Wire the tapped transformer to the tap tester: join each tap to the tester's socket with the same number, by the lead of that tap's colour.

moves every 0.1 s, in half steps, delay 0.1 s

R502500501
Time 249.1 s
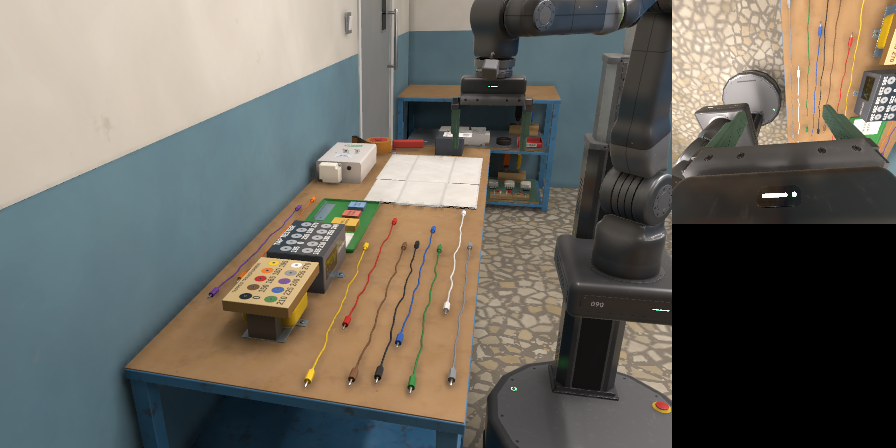C522 R569571507500600500403500523110e654502541

B500500498
B500500493
B501500487
B501500480
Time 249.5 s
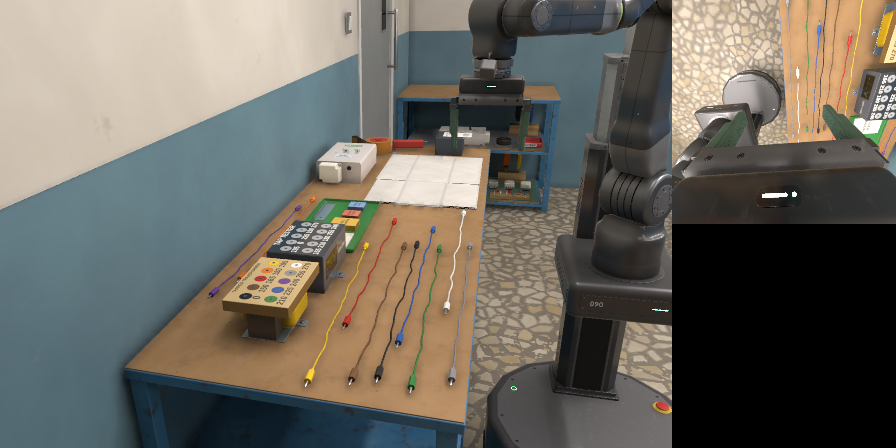C522 R568571509500600500403500525110e654502541

B501500473
B502500466
B502500460
B503500455
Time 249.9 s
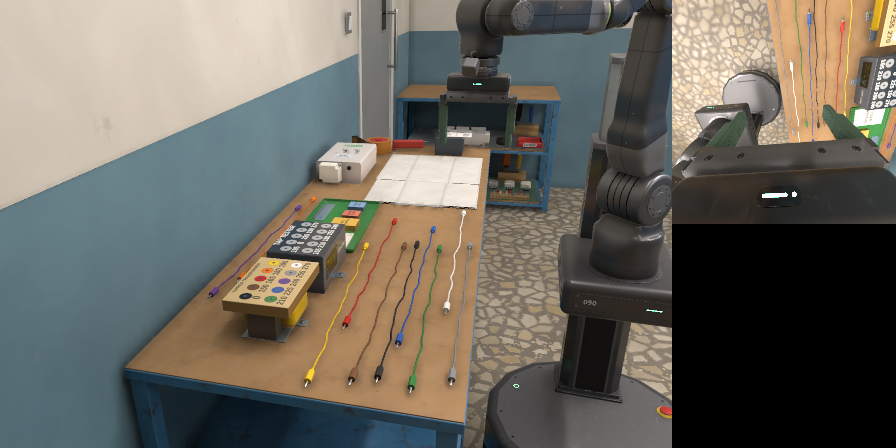C522 R564571517500600500406500533110e652502542

B503500449
B503500443
B503500438
B503500434
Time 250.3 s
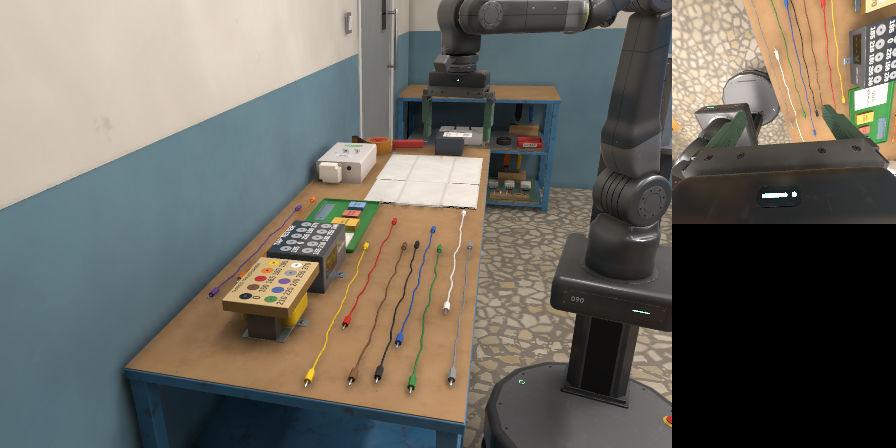C522 R557571533500600500412500548110e649502543

B503500430
B504500427
B504500424
B504500421
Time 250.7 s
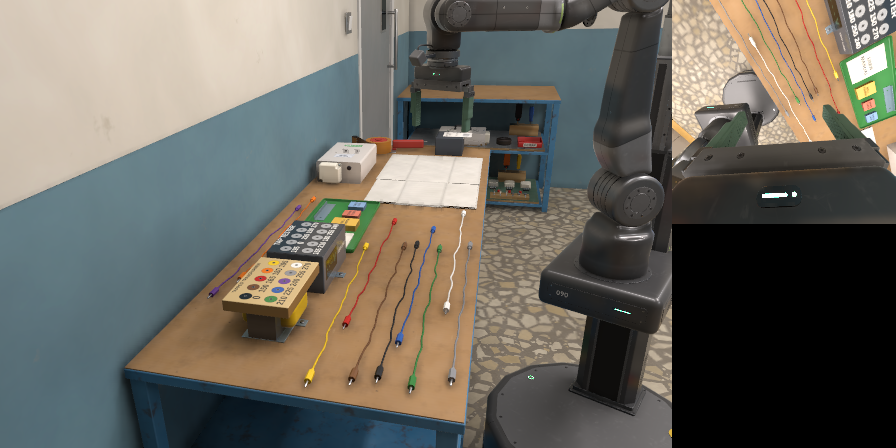C522 R554571553500600500423500563110e645502546

B504500418
B505500416
R501498498 B505500415
B504500415
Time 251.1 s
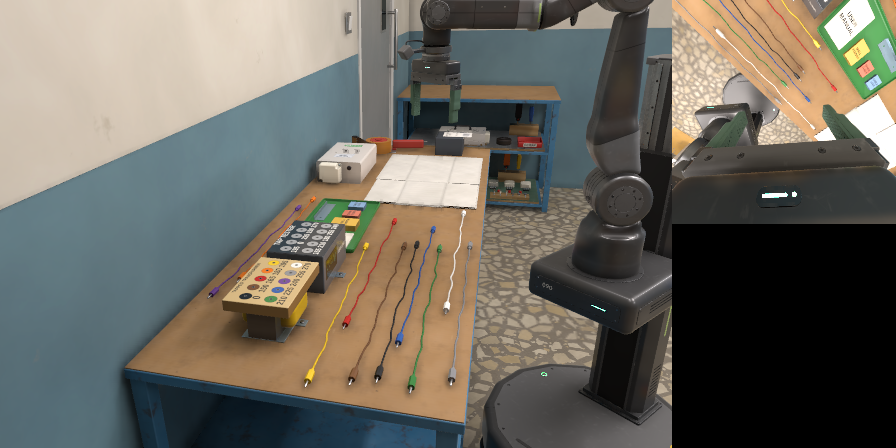C522 R555571582500600500443500582110e641502550

B504500415
B504500416
B505500417
B505499419
